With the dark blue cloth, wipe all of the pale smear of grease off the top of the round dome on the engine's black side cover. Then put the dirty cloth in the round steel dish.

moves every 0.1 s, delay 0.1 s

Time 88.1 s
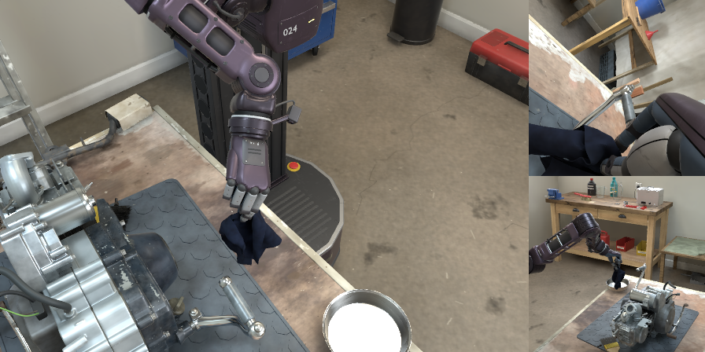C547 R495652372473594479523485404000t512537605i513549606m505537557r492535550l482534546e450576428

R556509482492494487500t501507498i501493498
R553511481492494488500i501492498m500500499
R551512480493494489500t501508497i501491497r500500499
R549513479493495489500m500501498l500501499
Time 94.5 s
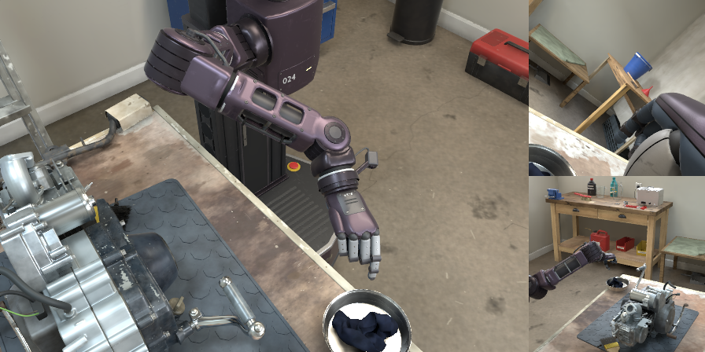C547 R536668360508591459528458414032t513509605i512570606m505537562r492534555l482532550e465613419

hold
hold
hold
hold
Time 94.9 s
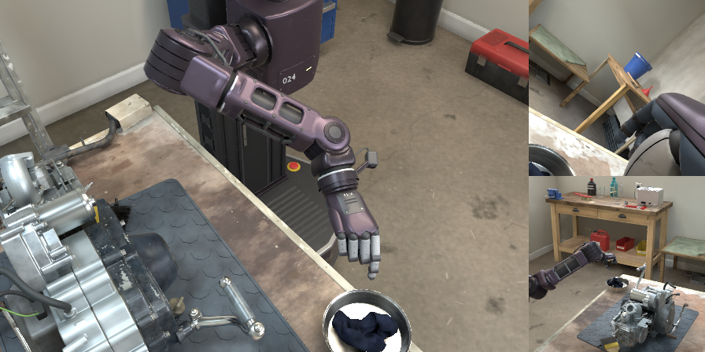C547 R536668360508591459528458414032t513509605i512570606m505537562r492534555l482532550e465613419

hold
hold
hold
hold
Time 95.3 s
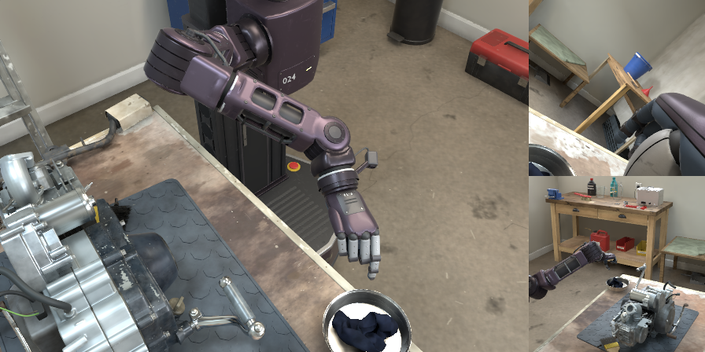C547 R536668360508591459528458414032t513509605i512570606m505537562r492534555l482532550e465613419

hold
hold
hold
hold
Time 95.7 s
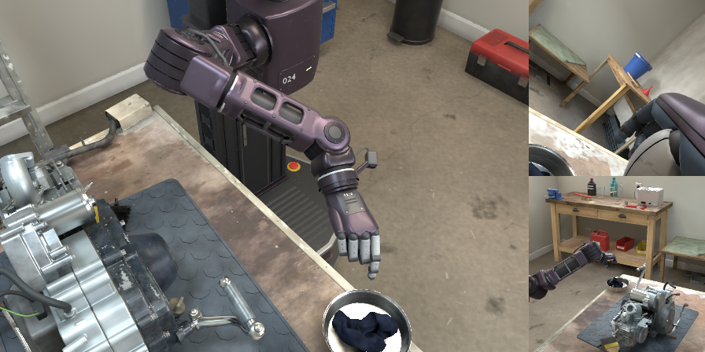C547 R536668360508591459528458414032t513509605i512570606m505537562r492534555l482532550e465613419

done
